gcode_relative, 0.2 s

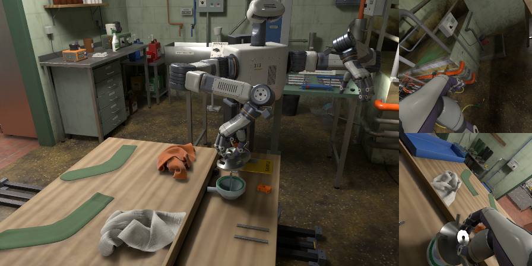R 555 -382 174, 1 -1 -100, -21 -98 1, 26, tips 16 26 124, 24 67 125, 7 67 125, -10 42 56, -22 42 51. L 467 210 286, 0 0 -100, -100 0 0, 96, tips 15 12 123, 21 -106 124, 4 -106 125, -13 -107 122, -28 -104 102. Base. Camera 1374 -791 662, -86 31 -41, 35 94 -2

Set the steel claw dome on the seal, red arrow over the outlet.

T1 G91 G1 X-4.4 Y4.1 Z-8.1 A0.0 B0.0 C0.0 S11.7
